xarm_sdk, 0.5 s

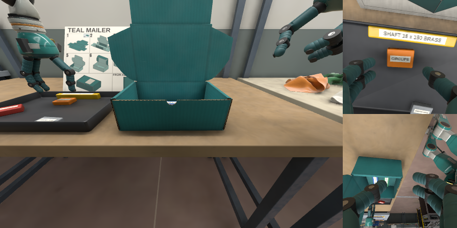R 443 -243 970, -13 56 -82, -98 -22 0, 40, tips 0 -29 146, 12 28 146, -12 28 147. L 568 380 864, 0 1 -100, 7 -100 -1, 74, tips 0 45 146, 12 -46 147, -12 -47 147. Base. Head 0 28. Camera 190 0 963, 88 0 -47, 0 -100 0
right.set_servo_cartesian([443.2, -243.1, 970.3, 179.9, 35.2, -77.6])
right.set_gripper_position(269)
right.move_thumb(0.0, -29.1, 145.6)
right.move_index(11.5, 27.9, 146.2)
right.move_middle(-11.5, 27.9, 146.5)
left.set_servo_cartesian([567.6, 379.9, 864.1, -179.5, -0.3, 3.8])
left.set_gripper_position(500)
left.move_thumb(0.0, 45.0, 145.9)
left.move_index(11.5, -45.9, 147.0)
left.move_middle(-11.5, -46.6, 147.0)
base.move(0.0, 0.0, 0.0)
head.move(0.0, 28.1)

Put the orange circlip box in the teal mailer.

right.set_servo_cartesian([443.2, -243.2, 970.4, 179.9, 35.2, -77.6])
right.set_gripper_position(273)
right.move_thumb(0.0, -29.7, 145.3)
right.move_index(11.5, 28.0, 146.1)
right.move_middle(-11.5, 28.9, 146.3)
left.set_servo_cartesian([566.9, 380.7, 817.5, -179.6, -0.5, 3.9])
left.set_gripper_position(476)
left.move_thumb(0.0, 45.0, 145.3)
left.move_index(11.5, -43.5, 146.3)
left.move_middle(-11.5, -43.9, 146.4)
base.move(-0.1, -0.2, 0.0)
